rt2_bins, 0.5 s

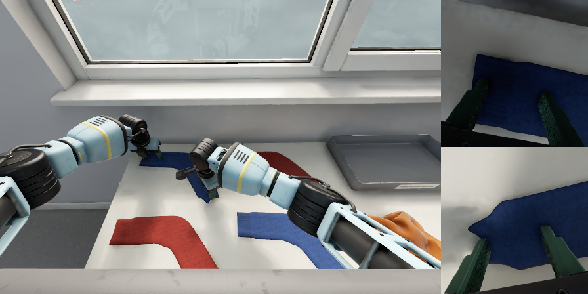R 485 48 775, 0 1 -100, 86 51 0, 60. L 643 301 776, 17 0 -99, -2 -100 -1, 60. Base. Head 0 48. Camera 155 0 1380, 67 0 -74, 0 -100 0

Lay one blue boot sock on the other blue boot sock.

0 129 129 126 128 128 128 131 128 127 129 128 128 128 128 128 128 128 128 128
